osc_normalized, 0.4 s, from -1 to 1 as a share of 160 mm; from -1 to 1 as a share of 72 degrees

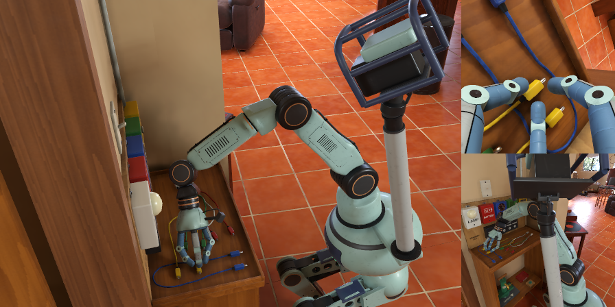R 537 188 30, 0 57 -82, 87 41 29, 25, tips 0 -21 146, 18 10 146, -18 10 146. Base. Camera 589 1074 966, -15 -82 -55, -98 21 -5

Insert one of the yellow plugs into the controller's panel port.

[0.004, -0.005, -0.063, 0.000, 0.000, 0.000, 0.64, 0.000, 0.000, 0.000, 0.000, 0.000, 0.000, 0.000, 0.000, 0.000, 0.000, 0.000, 0.000]
